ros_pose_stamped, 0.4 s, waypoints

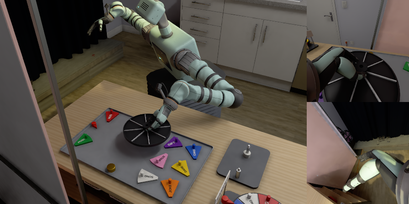R 470 -287 211, 61 68 -42, 58 -74 -34, 81, tips 13 -10 103, 18 89 104, 3 90 105. L 484 531 104, 66 -31 -68, -42 -91 0, 19, tips 12 -17 104, 13 -60 106, 6 -37 55. Base. Camera 824 1358 881, -33 -74 -59, -91 42 -2
right_pose: {position: {x: 0.4696, y: -0.2866, z: 0.2110}, orientation: {x: -0.820, y: -0.190, z: -0.441, w: 0.310}}
right_gripper: {position: 0.0806}
right_thumb: {thumb_x: 0.0126, thumb_y: -0.0103, thumb_z: 0.1033}
right_index: {index_x: 0.0178, index_y: 0.0890, index_z: 0.1043}
right_middle: {middle_x: 0.0034, middle_y: 0.0896, middle_z: 0.1053}
left_pose: {position: {x: 0.4845, y: 0.5311, z: 0.1036}, orientation: {x: 0.895, y: -0.197, z: 0.389, w: 0.088}}
left_gripper: {position: 0.0187}
left_thumb: {thumb_x: 0.0120, thumb_y: -0.0170, thumb_z: 0.1044}
left_index: {index_x: 0.0130, index_y: -0.0596, index_z: 0.1057}
left_middle: {middle_x: 0.0055, middle_y: -0.0369, middle_z: 0.0550}
base: {forward: 0.0000, left: 0.0000, turn_left: 0.000}

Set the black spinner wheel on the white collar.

right_pose: {position: {x: 0.4697, y: -0.2870, z: 0.2108}, orientation: {x: -0.821, y: -0.189, z: -0.441, w: 0.310}}
left_pose: {position: {x: 0.4035, y: 0.5927, z: 0.1135}, orientation: {x: 0.909, y: -0.134, z: 0.392, w: 0.057}}
left_gripper: {position: 0.0041}
left_thumb: {thumb_x: 0.0150, thumb_y: -0.0320, thumb_z: 0.1014}
left_index: {index_x: 0.0143, index_y: -0.0461, index_z: 0.1019}
left_middle: {middle_x: 0.0055, middle_y: -0.0374, middle_z: 0.0534}
